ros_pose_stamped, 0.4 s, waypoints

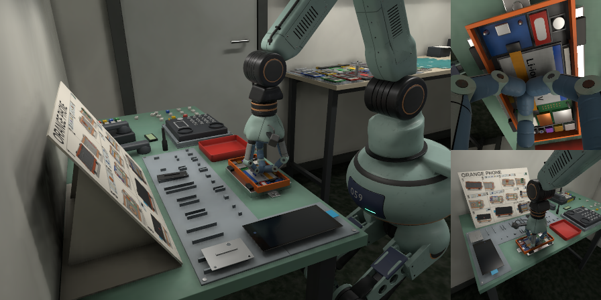R 383 13 25, 0 0 -100, 71 -70 0, 1, tips 0 -9 133, 7 4 133, -7 4 133. Base. Camera 739 673 394, -33 -86 -38, -92 38 -4
pose: {position: {x: 0.3827, y: 0.0127, z: 0.0247}, orientation: {x: 0.923, y: 0.385, z: 0.002, w: 0.001}}
gripper: {position: 0.0010}
thumb: {thumb_x: 0.0000, thumb_y: -0.0090, thumb_z: 0.1326}
index: {index_x: 0.0074, index_y: 0.0045, index_z: 0.1331}
middle: {middle_x: -0.0070, middle_y: 0.0035, middle_z: 0.1331}
base: {forward: 0.0000, left: 0.0000, turn_left: 0.000}

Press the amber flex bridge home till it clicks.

pose: {position: {x: 0.3829, y: 0.0129, z: 0.0149}, orientation: {x: 0.922, y: 0.386, z: 0.002, w: 0.000}}
gripper: {position: 0.0001}
thumb: {thumb_x: 0.0000, thumb_y: -0.0049, thumb_z: 0.1313}
index: {index_x: 0.0024, index_y: 0.0010, index_z: 0.1306}
middle: {middle_x: -0.0014, middle_y: 0.0005, middle_z: 0.1308}
base: {forward: 0.0001, left: -0.0002, turn_left: 0.000}
